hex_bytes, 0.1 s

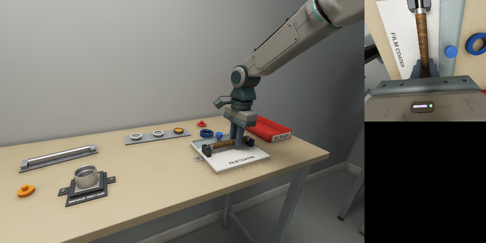R 198 295 545, 0 100 0, -40 0 92, 19. Base. Camera 339, 1 38 92, 100 -2 0

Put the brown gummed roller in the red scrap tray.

7EF80776A800800800FF5800800800
